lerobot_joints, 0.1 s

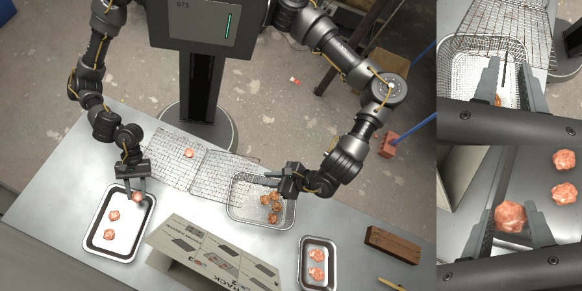R joints 27 24 -35 107 -41 -67 -108, 602 -157 90, 71 16 -69, 22 -98 0, 37. L joints 94 47 -108 84 -57 43 -153, 528 266 187, -20 -64 -74, -95 31 0, 23. Torso joints 782. Base. Camera 876 32 1137, -43 6 -90, -8 99 11
{"right_j1.pos": 27.5, "right_j2.pos": 24.2, "right_j3.pos": -34.6, "right_j4.pos": 107.1, "right_j5.pos": -40.6, "right_j6.pos": -66.7, "right_j7.pos": -108.4, "right_grip.pos": 33, "left_j1.pos": 93.6, "left_j2.pos": 47.0, "left_j3.pos": -108.2, "left_j4.pos": 84.3, "left_j5.pos": -56.9, "left_j6.pos": 42.8, "left_j7.pos": -152.9, "left_grip.pos": 21, "t1.pos": 781.9, "forward.pos": 0.0, "left.pos": 0.0, "turn_left.pos": 0.0}

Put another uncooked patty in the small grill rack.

{"right_j1.pos": 21.1, "right_j2.pos": 21.5, "right_j3.pos": -32.2, "right_j4.pos": 116.1, "right_j5.pos": -45.9, "right_j6.pos": -76.3, "right_j7.pos": -103.3, "right_grip.pos": 32, "left_j1.pos": 93.6, "left_j2.pos": 47.1, "left_j3.pos": -108.2, "left_j4.pos": 84.4, "left_j5.pos": -56.9, "left_j6.pos": 42.8, "left_j7.pos": -152.8, "left_grip.pos": 21, "t1.pos": 781.4, "forward.pos": 0.0, "left.pos": 0.0, "turn_left.pos": 0.0}
